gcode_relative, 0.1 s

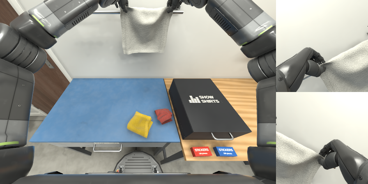R 704 -161 699, 66 18 -73, 74 0 67, 6, tips 16 37 123, 21 57 125, 4 60 125, -12 61 121, -28 55 109. L 703 60 700, 66 -17 -73, -74 0 -67, 4, tips 16 -38 123, 21 -58 125, 4 -58 125, -12 -60 121, -27 -54 109. Base. Head 0 48. Camera 78 -1 771, 66 0 -75, 0 -100 0

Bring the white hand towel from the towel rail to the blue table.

T1 G91 G1 X-1.6 Y-0.1 Z1.6 A0.0 B0.0 C0.0 S0.2
T2 G91 G1 X-0.7 Y-0.9 Z2.0 A0.0 B0.0 C0.0 S0.0
